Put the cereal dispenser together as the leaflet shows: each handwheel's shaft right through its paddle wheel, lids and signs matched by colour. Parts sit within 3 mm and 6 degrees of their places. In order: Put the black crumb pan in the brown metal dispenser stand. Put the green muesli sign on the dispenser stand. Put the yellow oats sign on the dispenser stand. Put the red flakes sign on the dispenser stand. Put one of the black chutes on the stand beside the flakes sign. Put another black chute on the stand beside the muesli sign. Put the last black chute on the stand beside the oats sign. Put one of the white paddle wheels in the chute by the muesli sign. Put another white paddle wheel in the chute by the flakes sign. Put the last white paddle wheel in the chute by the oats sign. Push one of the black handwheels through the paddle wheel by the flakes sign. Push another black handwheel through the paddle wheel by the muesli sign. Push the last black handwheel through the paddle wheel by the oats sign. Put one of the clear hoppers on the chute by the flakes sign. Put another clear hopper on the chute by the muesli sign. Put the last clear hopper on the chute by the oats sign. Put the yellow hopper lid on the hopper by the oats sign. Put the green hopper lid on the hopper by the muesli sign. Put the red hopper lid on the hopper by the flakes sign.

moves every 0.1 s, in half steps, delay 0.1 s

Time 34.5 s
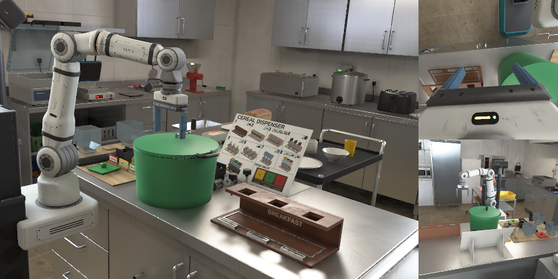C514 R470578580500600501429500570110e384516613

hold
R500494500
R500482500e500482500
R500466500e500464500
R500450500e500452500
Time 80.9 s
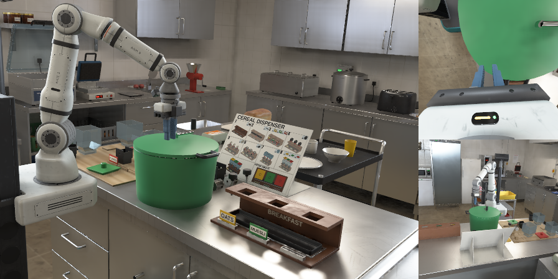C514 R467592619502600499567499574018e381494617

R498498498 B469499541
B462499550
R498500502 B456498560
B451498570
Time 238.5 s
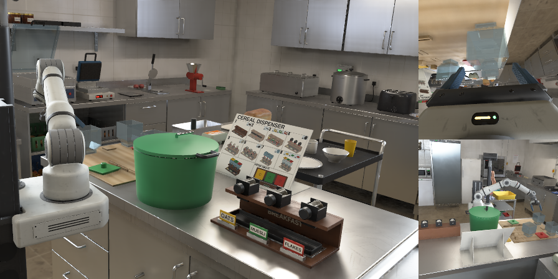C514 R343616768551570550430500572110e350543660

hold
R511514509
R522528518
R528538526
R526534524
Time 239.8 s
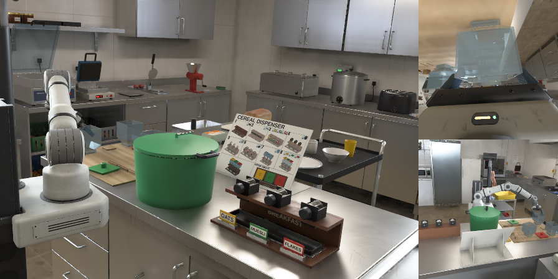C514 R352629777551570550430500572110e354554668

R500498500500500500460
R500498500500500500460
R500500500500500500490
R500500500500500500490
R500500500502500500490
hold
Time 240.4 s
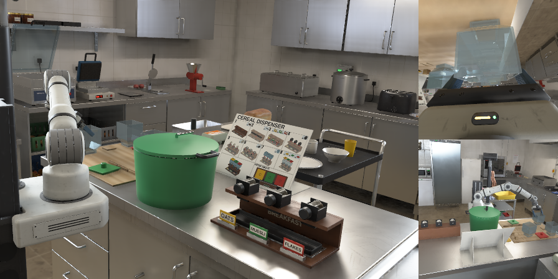C514 R352629777551570549430500572104e354554668

hold
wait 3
R502484500
R504468496
R513458487500500502500
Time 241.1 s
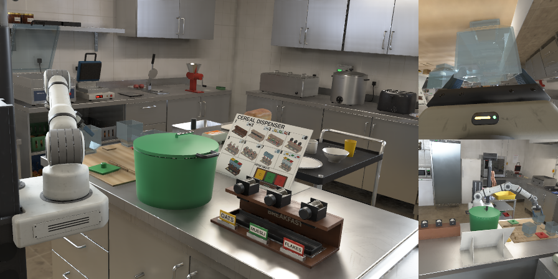C514 R352628777551570550430500572104e354552667

R528460472
R550456452498500500500
R568450430
R583442415496500502500
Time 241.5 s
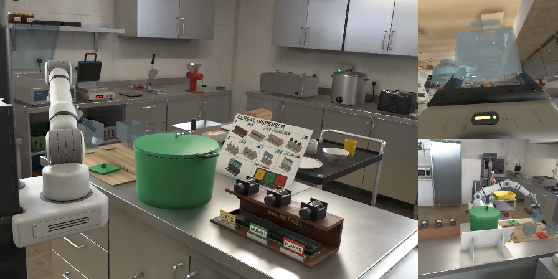C514 R359620770551571550430500572104e360537660

R590442408496500502500
R592442408496500502500
R592442408496500500500
R592440408496500500500
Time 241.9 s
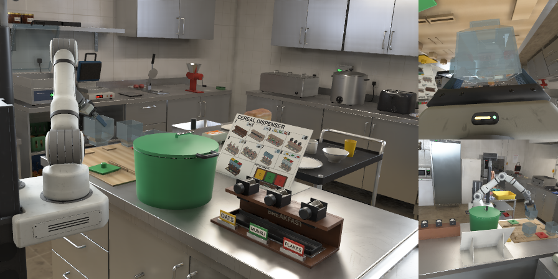C514 R377609752549572549430500571104e371517644

R592440408496500500500
R592442408
R592442408496500500500
R592442406
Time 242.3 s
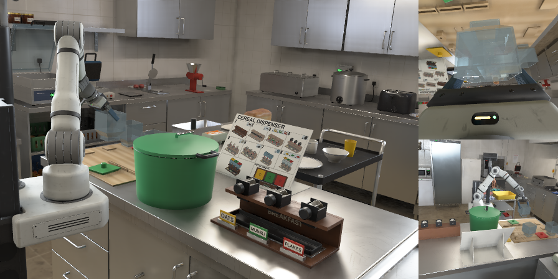C514 R395597733548573548429501571104e381503626

R594442408496498502500
R594444408
R594444408
R592444406498502500500
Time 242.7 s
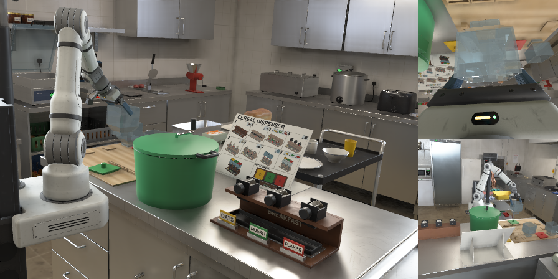C514 R414587714547575547428501569104e388496604

R592444406496500500500
R594444406
R594446408496500500500
R594448406
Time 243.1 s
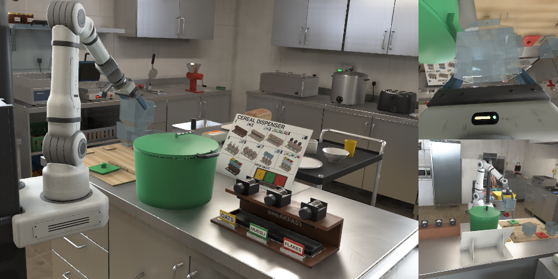C514 R432576695546576546428502569104e388493584

R596450405
R600454403498500498500
R602460403
R602470403
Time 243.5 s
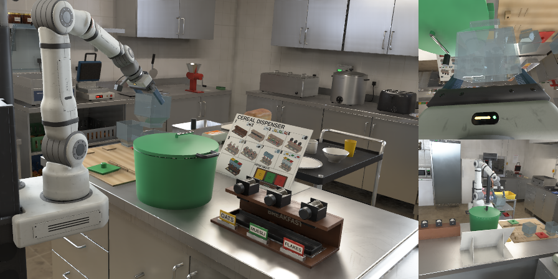C514 R451567676545577545427502568104e382494571

R604478403498502500500
R606484403
R608490402500502500500
R608500402502502498500
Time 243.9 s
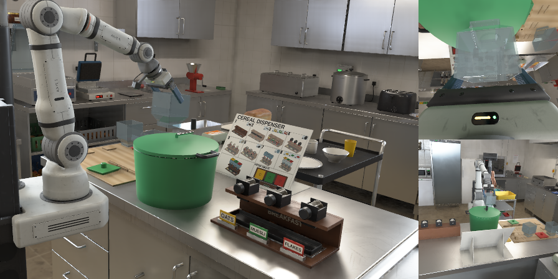C514 R470563657545577545427502568104e377494573

R608508400
R608514402502502498500
R608518404
R608522404502502498500
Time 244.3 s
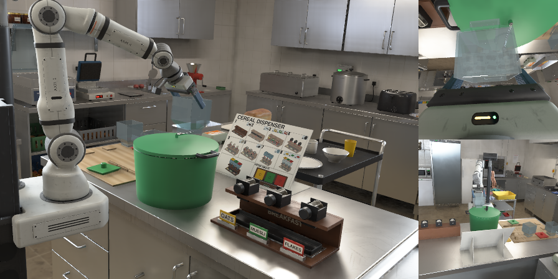C514 R491565638546576547427502569104e383493580

R608522404502502498500
R608524404
R606524407504502500500
R606524407504502498500
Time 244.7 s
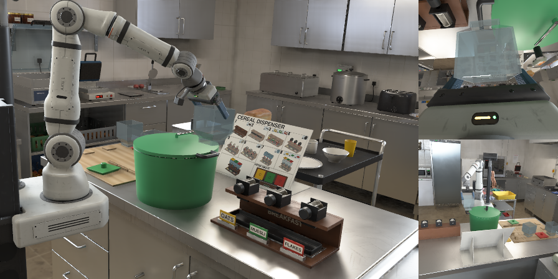C514 R512569619547575547428501569104e401494583

R606524407
R606524405502500498500
R606524407
R606524407504502498500
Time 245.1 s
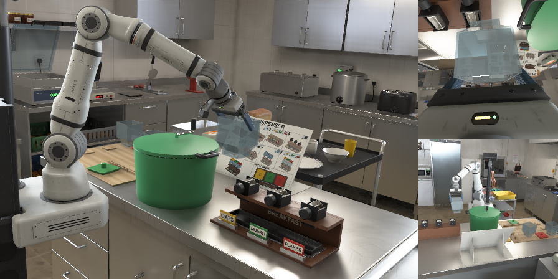C514 R530574603547573549428501569104e416497580

R606522407
R604522407504502496500
R604524407
R604524407
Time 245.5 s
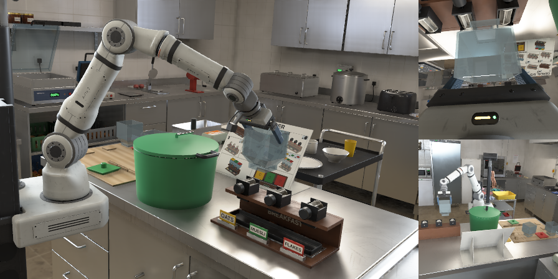C514 R554579581549572550428500570104e442510569

R599522411502502498500
R563514442
R524506478
R500494500
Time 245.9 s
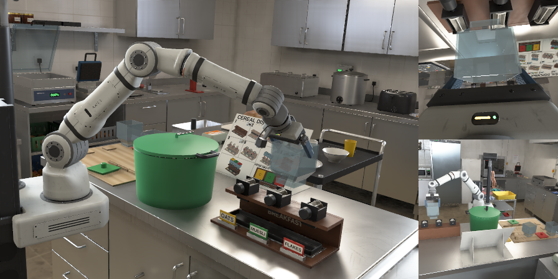C514 R570583567549571551428500570104e454521563

hold
hold
R535508469502500498500
R565514442
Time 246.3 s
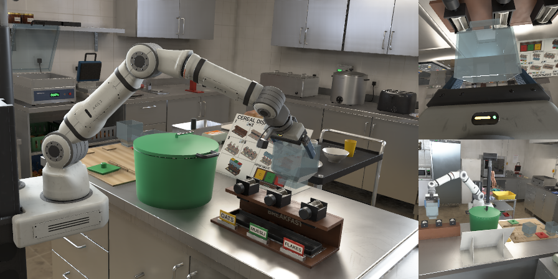C514 R570583567550571550429500570104e456522562

R575524433
R558522449
R532516473
R515514485
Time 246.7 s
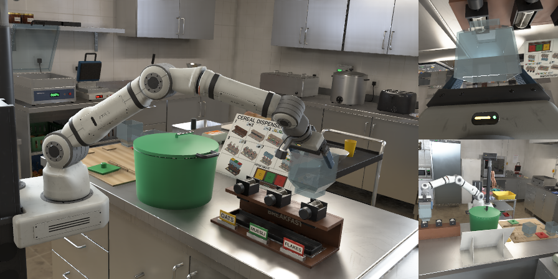C514 R583587555550570551428500570104e467538555

R509514493
R502508498
R498502502
hold
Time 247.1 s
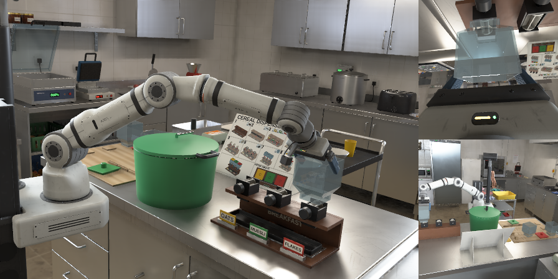C514 R585589554550570551429500570104e468539554

hold
R500498500
hold
hold
R500502498502500498500
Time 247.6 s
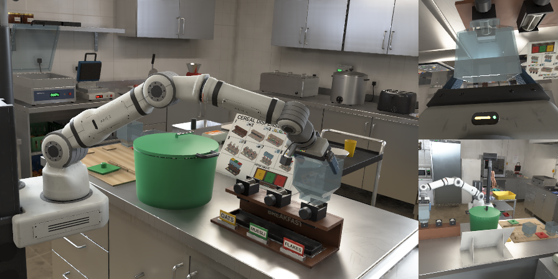C514 R585589554550570551429501570104e468540554

R498506498
R498510498
R498512500502500500500
R500520500
